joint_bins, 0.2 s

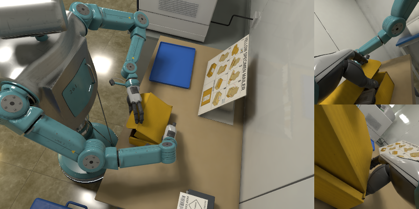R joints 58 8 -44 48 84 -70 -68, 547 -19 878, -6 21 -98, 9 98 20, 90, tips 20 -6 124, 21 98 126, 4 99 125. L joints 65 46 -96 128 -16 -28 89, 381 -16 983, 21 -58 -78, -55 59 -59, 73, tips 17 -9 126, 22 -94 127, 3 -100 126. Torso joints 347. Base. Camera 546 -470 1843, -8 54 -84, 96 26 7

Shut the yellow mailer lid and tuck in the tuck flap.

128 129 126 131 127 125 123 234 127 129 128 128 128 128 128 128 128 121 130 134 136 128 118 133 240 128 146 126 128 116 126 128 123 127 128 128 128 128
